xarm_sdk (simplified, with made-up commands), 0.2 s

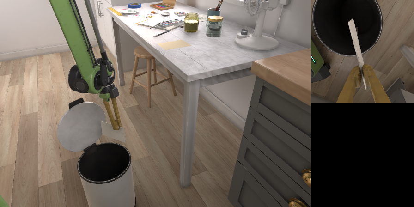R 693 26 540, -13 -24 -96, 99 -11 -11, 1. Camera 32 -435 1171, 77 33 -55, 38 -93 -2
arm.set_servo_cartesian([692.9, 26.3, 540.4, -173.6, 14.7, 85.0])
arm.set_gripper_position(6)

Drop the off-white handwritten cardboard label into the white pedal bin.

arm.set_servo_cartesian([680.2, 40.3, 510.5, -167.3, 9.5, 91.8])
arm.set_gripper_position(4)
